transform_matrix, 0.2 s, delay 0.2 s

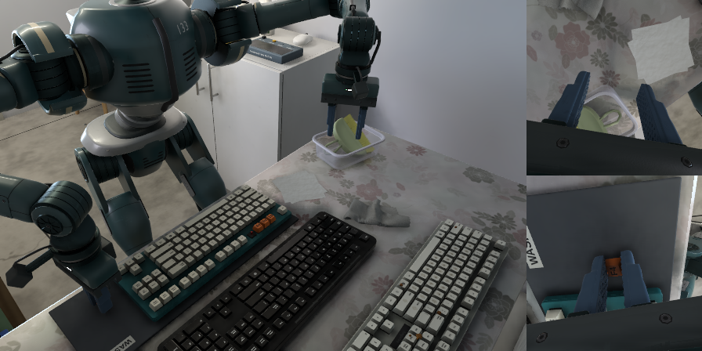R 416 -329 28, 0 0 -100, -97 -22 0, 16. L 459 239 162, 1 0 -100, -81 -58 -1, 50. Base. Camera 912 -395 599, -61 53 -59, 66 75 0
right matrix: 0.224 -0.975 0.002 0.416 -0.975 -0.224 0.005 -0.329 -0.004 -0.003 -1.000 0.028; gripper: 0.016
left matrix: 0.581 -0.814 0.012 0.459 -0.814 -0.581 -0.004 0.239 0.010 -0.008 -1.000 0.162; gripper: 0.050
base: 0.000 0.000 0.000

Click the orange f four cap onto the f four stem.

right matrix: 0.206 -0.979 0.004 0.421 -0.979 -0.206 0.006 -0.289 -0.005 -0.006 -1.000 0.073; gripper: 0.000
left matrix: 0.582 -0.813 0.013 0.459 -0.813 -0.582 -0.003 0.239 0.010 -0.008 -1.000 0.162
